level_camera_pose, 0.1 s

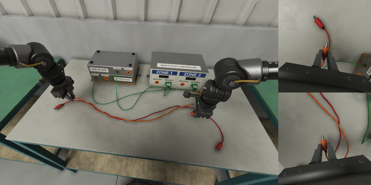R 283 546 349, 1 99 16, 15 -16 98, 17. L -378 545 454, 0 99 11, 18 -11 98, 17. Base. Head 3 48. Camera 618, 0 74 67, 100 0 0
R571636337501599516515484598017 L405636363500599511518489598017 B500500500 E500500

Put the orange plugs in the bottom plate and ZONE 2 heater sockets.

R569637347502597524549478584000 L415637369501599516551486585000
